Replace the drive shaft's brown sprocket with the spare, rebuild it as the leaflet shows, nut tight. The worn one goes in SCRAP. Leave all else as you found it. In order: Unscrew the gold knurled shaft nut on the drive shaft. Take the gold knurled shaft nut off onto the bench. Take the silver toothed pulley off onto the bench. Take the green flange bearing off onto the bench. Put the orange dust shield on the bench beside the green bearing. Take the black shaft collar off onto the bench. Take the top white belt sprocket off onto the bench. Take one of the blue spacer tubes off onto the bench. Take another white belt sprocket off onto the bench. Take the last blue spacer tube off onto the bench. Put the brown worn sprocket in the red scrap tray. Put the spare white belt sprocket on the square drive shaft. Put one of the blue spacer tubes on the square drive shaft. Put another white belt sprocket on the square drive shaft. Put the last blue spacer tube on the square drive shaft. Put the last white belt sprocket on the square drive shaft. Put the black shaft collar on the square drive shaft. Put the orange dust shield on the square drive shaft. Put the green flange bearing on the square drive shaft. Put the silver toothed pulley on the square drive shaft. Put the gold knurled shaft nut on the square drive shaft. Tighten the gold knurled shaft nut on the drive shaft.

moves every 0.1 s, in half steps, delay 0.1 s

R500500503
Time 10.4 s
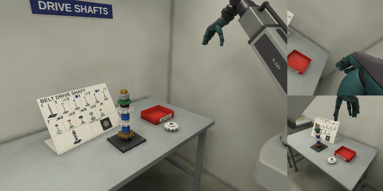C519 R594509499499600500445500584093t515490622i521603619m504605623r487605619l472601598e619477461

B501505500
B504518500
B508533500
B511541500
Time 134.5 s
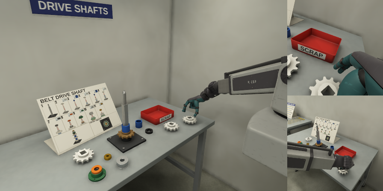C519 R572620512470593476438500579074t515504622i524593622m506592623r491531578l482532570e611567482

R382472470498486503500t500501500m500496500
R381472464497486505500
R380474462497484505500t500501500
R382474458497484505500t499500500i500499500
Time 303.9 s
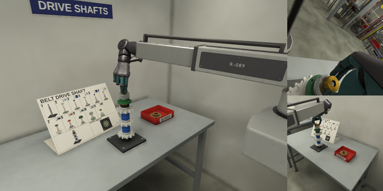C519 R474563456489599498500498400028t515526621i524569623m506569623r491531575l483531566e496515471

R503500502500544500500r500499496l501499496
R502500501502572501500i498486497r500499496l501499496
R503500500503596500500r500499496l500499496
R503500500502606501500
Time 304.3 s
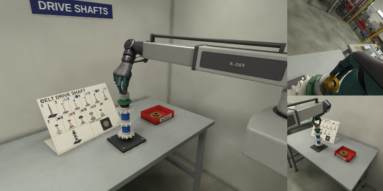C519 R474563456490599503462499408028t515526621i524569623m506569623r492530571l484530561e504515469

R503500500502608501500r500499496l500500498
R502500501502608501500
R502502501502608501500r500500496l500501499
R502502501503608502500
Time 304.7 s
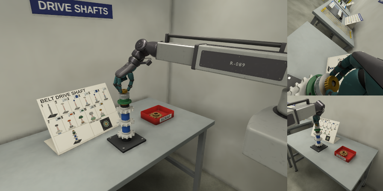C519 R474563456496599509407499462028t515526621i524569623m505569623r492528567l483530558e519515454

R502500501503608502500
R500500500504608501500t503520493r500500497
R500502500503608500500
R500500500503608500500
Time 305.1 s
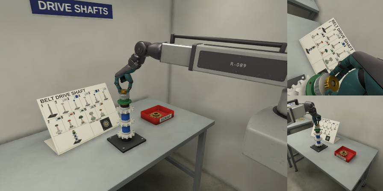C519 R473563456504599510408499539027t515527621i524569623m505569623r492529565l483531557e522515434

R500500500503608500500
R499500502503610500500
R499500502503610500500
R499500502504608498500
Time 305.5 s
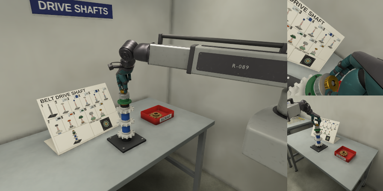C519 R473563456510599505464499593027t516527621i524569623m505569623r492529564l483531557e508515421

R500500503502608497500
R500500503501608498500
R500500503501604498500
R500498503501584498500
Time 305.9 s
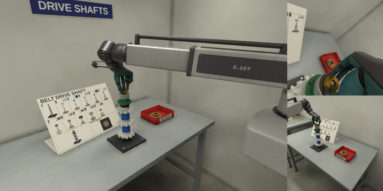C519 R473563456510599497541498591027t516527621i524569623m506569623r492529564l483531557e486515422

R500498503500560497500
R500498503498532499500
R500498500498512499500
hold
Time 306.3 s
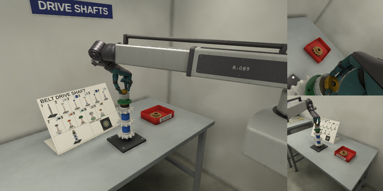C519 R473563456509599493572498570027t516527621i524569623m505569623r492529564l483531557e475515430

hold
R500500500500498500500t500515496i498488498m500490497
Rt500505499i499496500m500497499r500500499
Rt500499500i500501500m500501500r500500499l499500500
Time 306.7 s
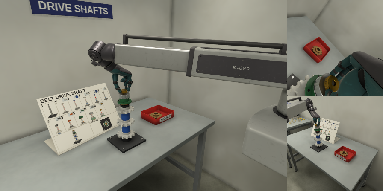C519 R473563456510599493572498570028t516527621i524570623m505569623r492529564l483531557e474515430

R502500501499498502500r499500500l500500499
R502500501499496502500t500499500r499500500l501500500
R502500501500494500500t500499500i500500499m500500499r500500501l501500500
R500500500500480500500t500497500i500502500m500503500r501500500
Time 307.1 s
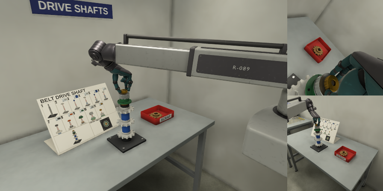C519 R473563456509599493570498571032t516525622i524572623m505571624r491529565l483531556e475515430

R500500500500458500500t500495500i500505500m500505500r500500503l500500502
R502498501498430499500t499496500m501505499r500501507l500500508
R503498500500406500500i499502499m501502499r499501505l500500506
R504500498499394502500i499499500m501500500l500501509
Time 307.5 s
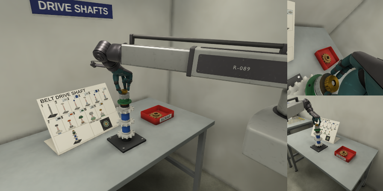C519 R473563456512599497539498592040t516521622i524576623m506576623r492529570l483531561e481515424

R504500498499392502500m500499500r500501503l500501505
R504498501499392502500m500499500r500501503l500501505
R504498501500392503500r500501503l500501504
R506500502500394503500r500501503
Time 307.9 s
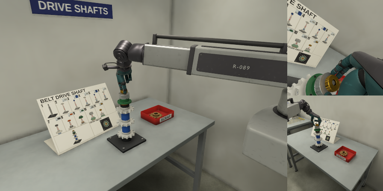C519 R473563455511599505461500592040t515520622i523575623m506576623r492530574l482531566e502515420

R506500502499394502500r500501503
R505498503498392503500l500501502
R504498505498392503500
R504498508496392502500l500500502
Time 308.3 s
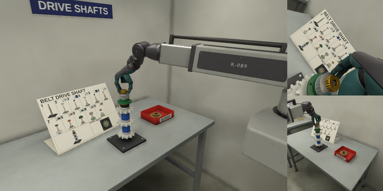C519 R474563455504599512407500537040t515520622i523575623m506575623r492532578l482532569e520516429

R504498508496392502500
R503498507496392502500
R503498507497392500500
R501498508497392500500
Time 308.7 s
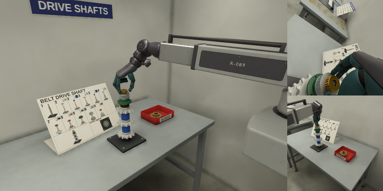C519 R474563456495599511408500460040t515520622i523575623m506575623r492532578l482532570e522515448

R501498508496392499500
R500498507496394499500
R500498507496396499500
R498498506497414498500
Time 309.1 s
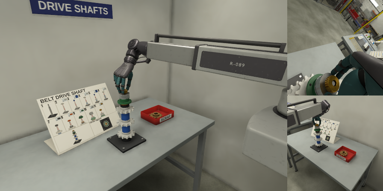C519 R474563457488599504463499407040t515520622i523575623m506575623r492532578l482532570e509515466

R499498504497440498500
R500498503497468498500
R500500503498488499500
hold
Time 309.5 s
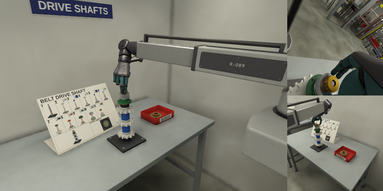C519 R474563457489599498500498400040t515520622i523575623m506575623r492532578l482532570e496515471

hold
Rt500501500i500495499m500499500
Rt500504500i500492499m500495500
Ri500493500
Rt500504500i500501500m500495500
Rt500503500m500495500
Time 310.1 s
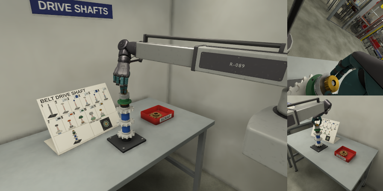C519 R473563457489599498500498400033t515523622i524571623m506572623r492532578l482532570e496515471

Rt500500501m500501500
Rt500506498i500492499m500496498r500499498l501500499
Rt501513496i499488499m500492497r500499496l501499496
R503498502500504500500t500509497i499491499m500494498l502499496
R503498502500522500500t501510498i499492499m500494499r500499496l502499496
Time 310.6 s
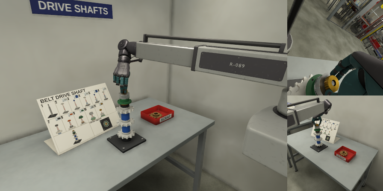C519 R473563457489599498500498400030t515526621i524570623m506571623r492531577l482532569e496515471

R502500501500544500500t501512497i499491498m499493498r500499496l502500496
R502500501502572501500t502514496i499490498m499491498r500499496l501499496
R503500500502594501500t503517495i499489498m499490497r500499496l501499496
R503500500502606501500t503519494i498488498m500489497r500499496l500499496
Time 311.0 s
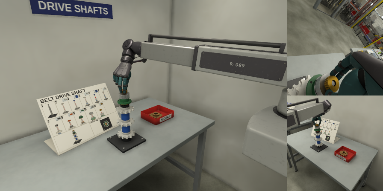C519 R474563457489599502470499405029t515526621i524570623m506571623r492530573l484531563e504515469

R502500501502608501500t503520493i498487497m500489496r500499496
R500500500502608501500r500499496
R500500500502608501500r500499496l500501498
R500500500503608502500r500500496
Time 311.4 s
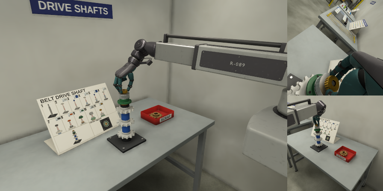C519 R474563456495599509412499453028t515526621i524569623m506570623r492529568l483530559e519515454

R500500500503608502500
R500500500504608501500
R500500500504608501500r500500497l501500500
R499498502504608501500
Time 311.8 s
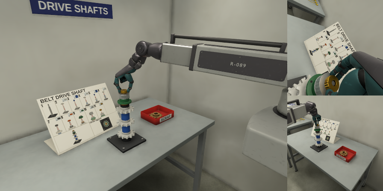C519 R474563456503599510405500530028t515527621i524569623m506571623r492529566l483531557e521515434

R499498502503608500500
R499498502503608500500
R498498503503608500500
R499498504503610500500
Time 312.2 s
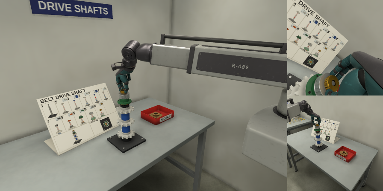C519 R473563456509599506454499589028t515527621i524570623m507571623r492528564l483530556e508515421

R499498504503610500500
R499498504501608498500
R499498504500604497500
R500498503500584497500
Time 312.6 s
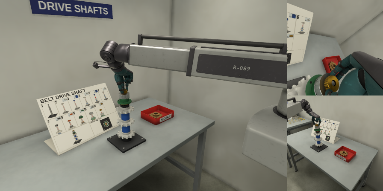C519 R473563456510599498532499595028t515526621i524569623m507570622r492528564l483530556e486515422

R500498503500560497500
R502498501500534497500
Rt503512496i498490498m500493498
hold
